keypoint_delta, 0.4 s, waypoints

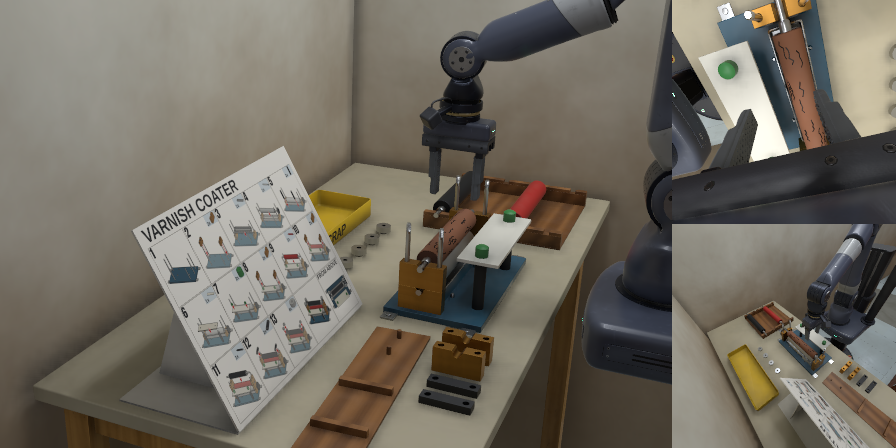R 207 508 1458, -1 100 -2, -91 0 41, 60. Base. Camera 705, 1 37 93, 100 -2 0

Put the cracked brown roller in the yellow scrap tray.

R502571552499502504499500504 B500500500
